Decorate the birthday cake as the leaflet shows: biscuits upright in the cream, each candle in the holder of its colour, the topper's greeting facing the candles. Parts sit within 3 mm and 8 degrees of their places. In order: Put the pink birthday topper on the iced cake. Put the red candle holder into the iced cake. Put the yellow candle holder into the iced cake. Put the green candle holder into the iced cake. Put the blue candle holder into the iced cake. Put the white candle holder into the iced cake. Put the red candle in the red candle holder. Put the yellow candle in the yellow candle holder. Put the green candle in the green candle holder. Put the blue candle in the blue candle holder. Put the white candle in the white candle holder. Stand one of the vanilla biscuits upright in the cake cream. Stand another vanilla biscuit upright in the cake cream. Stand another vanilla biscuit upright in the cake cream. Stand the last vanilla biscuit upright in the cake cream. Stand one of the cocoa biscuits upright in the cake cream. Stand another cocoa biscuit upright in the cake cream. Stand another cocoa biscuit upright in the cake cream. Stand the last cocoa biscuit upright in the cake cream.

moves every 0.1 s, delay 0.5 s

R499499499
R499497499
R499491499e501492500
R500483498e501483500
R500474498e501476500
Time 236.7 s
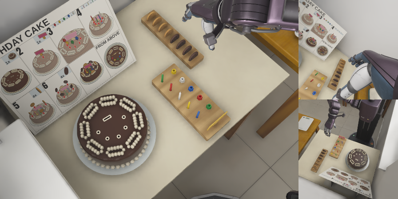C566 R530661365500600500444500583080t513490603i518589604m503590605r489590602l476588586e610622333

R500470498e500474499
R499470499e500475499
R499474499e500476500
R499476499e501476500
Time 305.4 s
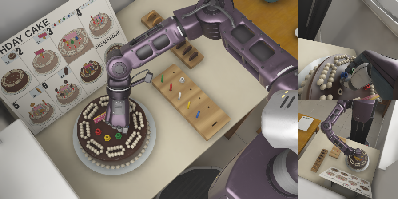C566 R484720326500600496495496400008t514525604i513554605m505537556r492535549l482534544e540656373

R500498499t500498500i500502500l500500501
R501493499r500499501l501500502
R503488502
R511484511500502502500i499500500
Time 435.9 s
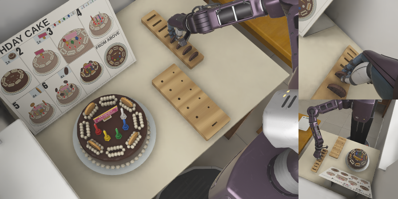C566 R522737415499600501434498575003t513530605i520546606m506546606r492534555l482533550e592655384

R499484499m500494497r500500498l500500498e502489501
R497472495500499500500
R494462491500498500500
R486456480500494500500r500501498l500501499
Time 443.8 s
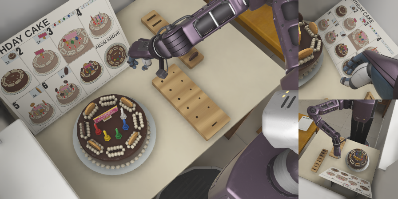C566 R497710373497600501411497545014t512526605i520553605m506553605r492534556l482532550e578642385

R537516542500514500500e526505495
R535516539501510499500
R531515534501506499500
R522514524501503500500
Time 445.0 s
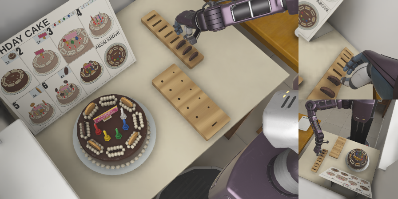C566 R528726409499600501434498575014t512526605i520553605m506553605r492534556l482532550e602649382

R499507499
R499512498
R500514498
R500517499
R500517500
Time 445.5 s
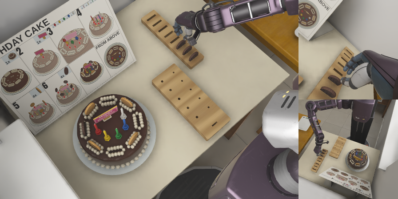C566 R528727409499600502434498575014t512526605i520553605m506553605r492534556l482532550e602649382

R500515499
R500511499
R500506499
hold
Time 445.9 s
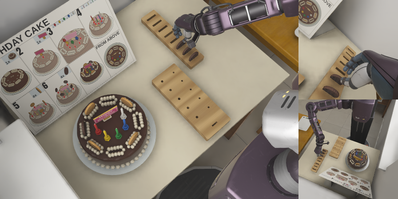C566 R528732409499600502434498575014t512526605i520553605m506553605r492534556l482532550e600652382

hold
hold
hold
Rt500506500i500496500m500495500
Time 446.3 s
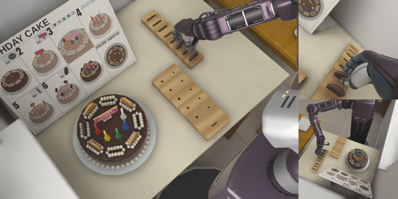C566 R528737409499600502434498575014t512526605i520553605m506553605r492534556l482532550e599654382

hold
Rt500506500i500496500m500495500
Rt500506500i500496500m500495500
Rt500501499i500496500m499500500
Rt500504499i500499500m500499499
Rt501509497i499499499m500497498r500500499l501501499
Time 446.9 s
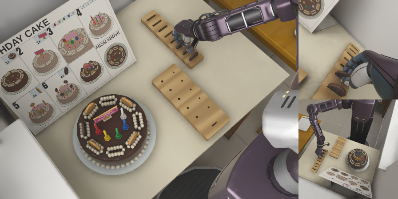C566 R528737409499600502434498575009t512529605i520551605m506550605r492534556l482532550e598655382

Rt501511497i499498499m500495498r500500497l501500498
Rl501500498
Rt501508497i500496498r500500497l500500498
Rl500500498
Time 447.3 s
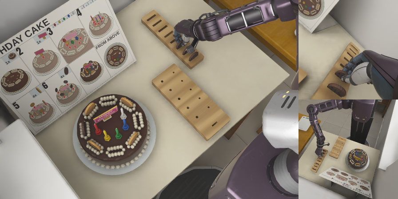C566 R528737409499600502434498575004t512531605i520548606m505548606r492534556l482532550e598655382

Rr500500498l500500498
hold
Ri499497499r500500498l500501498
R499496499
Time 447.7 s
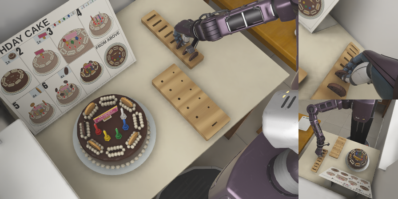C566 R528737409499600502434498575003t512533605i520548605m506548605r492533553l483533548e598655382

R499489499
R498480496500499500500r499501499l500501499
R497471491500498499500e508484499
R491465480500494500500e508483499
R484464466500489500500e505481500
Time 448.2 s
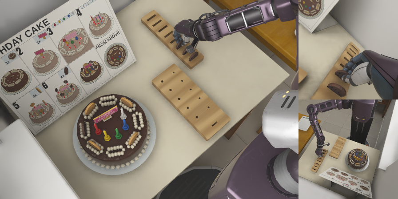C566 R528737409499600502434498575003t512533605i520548605m506548605r492533550l482533545e598655382

R479469455500484500500r500501499
R477472450500480499500
R477477450499478499500
R477480452499478500500
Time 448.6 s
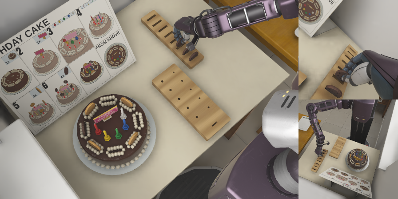C566 R527731408499600502434498575003t512533605i520548605m506548605r492534549l482534544e600652382

R478483453499478500500
R478484454500478500500e483489504
R479486453500477500500e479487504
R479487454500478500500
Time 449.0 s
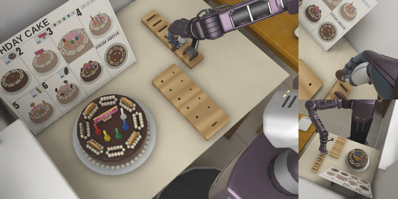C566 R521719394499600502421498562003t512533605i520548605m506548605r491535548l482535544e601646382

R478488452499478500500
R477489452499478500500
R476489448499478500500
R474490445500479500500e455490499
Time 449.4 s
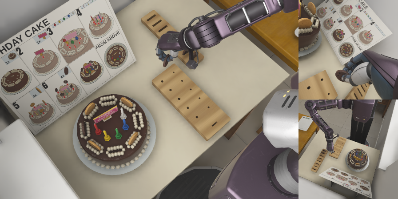C566 R513712376499600501407499537003t513533605i520548605m506548605r491535548l482535544e595643383

R474493444500482500500e450493496
R475497447500486500500e452497495
R480502457499490500500e459503493
R487507470
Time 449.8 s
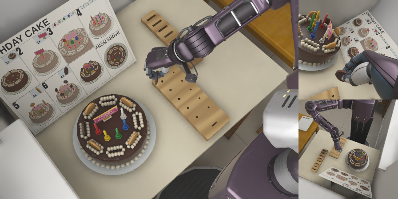C566 R504708357499600500400499506003t513533605i520548605m506548605r491535548l482535544e581638385

R493510483
R497510492
R499507497
hold
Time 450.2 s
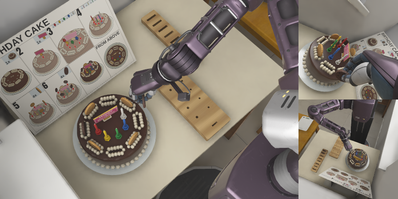C566 R495705337499600500401499484003t513533605i520548605m506548605r491535548l482535544e563637382

hold
hold
R502501500500499503500
R503502500500498505500
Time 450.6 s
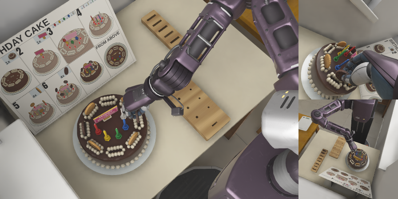C566 R492708331499600499402499481003t513533605i520548605m506548605r491535548l482535544e559640382

R503503500
R502503499500499503500
R500504499
R500505499
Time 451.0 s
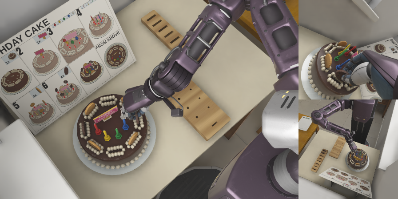C566 R492709331499600499402499481003t513533605i520548605m506548605r491535548l482535544e559641382

R500507499
R500508499
R500508499
R500507499
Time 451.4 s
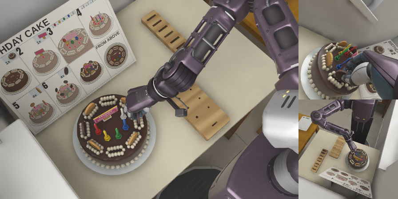C566 R493710331494600499402494479003t513533605i520548605m506548605r491535548l482535544e562644383

R500505499
hold
hold
hold
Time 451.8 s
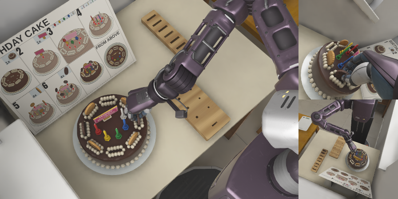C566 R493713331493600499402493479003t513533605i520548605m506548605r491535548l482535544e562647383

Rt500504499i500499500m500497499
Rt501500500i500499500m500499500
Rt500498500i500502500m500502500
Rt500496500i500504500m500505500
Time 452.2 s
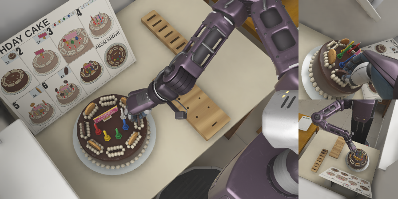C566 R493715331493600499402493479003t513533605i520548605m506548605r491535548l482535544e562648383

Ri500504500
Rt500496500i500502500r500500501l500500501
hold
Rr500499505l501498503
Rl501498503
hold
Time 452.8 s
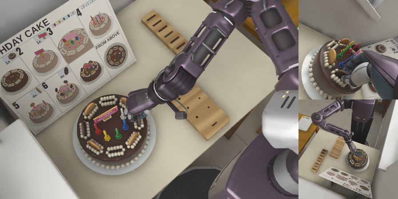C566 R493715331493600499402493479009t513530605i520551605m506551605r491535548l482535544e562648383

Rr500500502l500500501
Rr500500502l500500501
Rl500500501
R500498499l500500501
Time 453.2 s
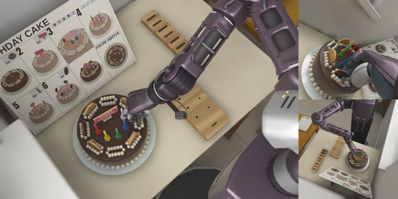C566 R493715331493600499402493479013t513527605i520552605m506553606r492535550l482534545e562648383

R500493499r500500501l500500501
R500486500l500500501
R503482505500501500500l500500501
R508482514499503499500
R517487528499508499500e533483505
R524492541498514499500
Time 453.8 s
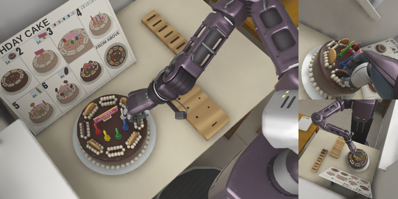C566 R493714331493600499402493479013t513527605i520552605m506553606r492534555l482533549e562647383

R528498546497518499500
R527502547497521499500
R525505544497521499500
R523506542497522499500
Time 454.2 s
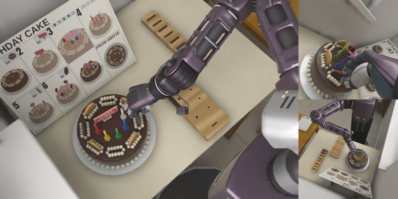C566 R494709334493600499402493481013t513526605i520552605m506553606r492534555l482533550e565643383

R523507540497522499500e536504495
R523508538497522499500
R522508538497522500500
R522508538497522500500
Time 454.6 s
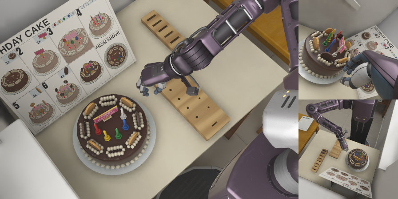C566 R503707350494600496400494501013t513526605i520552605m506553606r492534555l482533550e583641385

R523509540497522500500
R524510541497522500500
R525511543497522501500
R526513545498521501500
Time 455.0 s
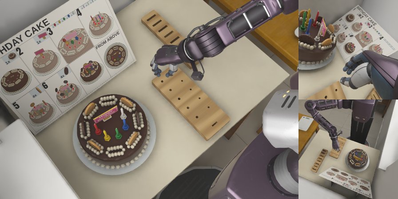C566 R512710365493600494404496529013t513526605i520552605m506553606r492534555l482533550e596643383

R527514546498518501500e517503493
R525515543499514501500e511501495
R519515533499509501500
R512514521
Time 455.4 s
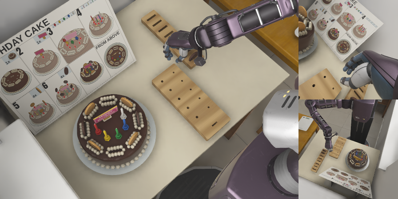C566 R520713380491599491416497555013t513526605i520552605m506553606r492534555l482533550e606646380

R506513509
R501509503
hold
R499501499
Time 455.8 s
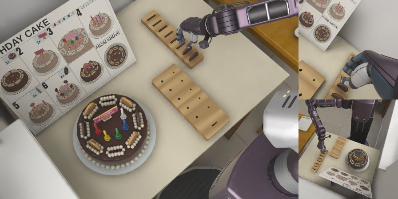C566 R531719399487599491433498574013t513526605i520552605m506553606r492534555l482533550e613648378

hold
hold
R500502499
R500505499
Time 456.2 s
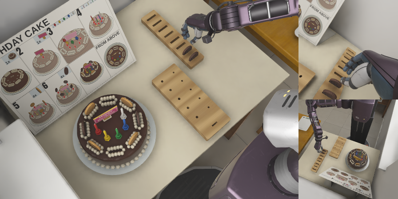C566 R533724403487599491434498575013t513526605i520552605m506553606r492534555l482533550e612649378

R499510498
R499514498501500499500
R500517499
R500519499
R500519499
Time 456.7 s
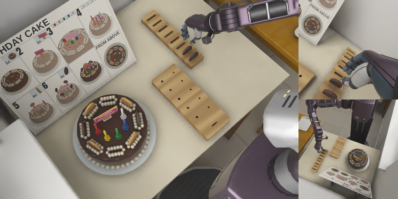C566 R533725403487599491434498576013t513526605i520552605m506553606r492534555l482533550e612649378

R499518499
R500515499
R500511499
hold
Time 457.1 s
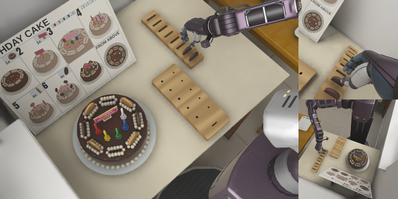C566 R533729403487599491434498576013t513526605i520552605m506553606r492534555l482533550e611651379

hold
hold
hold
hold
